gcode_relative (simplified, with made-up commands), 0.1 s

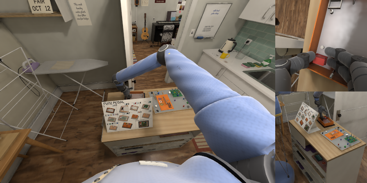R 870 -9 60, 41 -27 -87, -91 -8 -41, 25, tips 0 -26 176, 15 18 175, -15 25 178. Base. Camera 138 -13 868, 68 -9 -73, -13 -99 0

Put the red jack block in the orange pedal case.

G91 G1 X0.0 Y-0.3 Z2.3 A0.0 B0.0 C0.0 S25.4
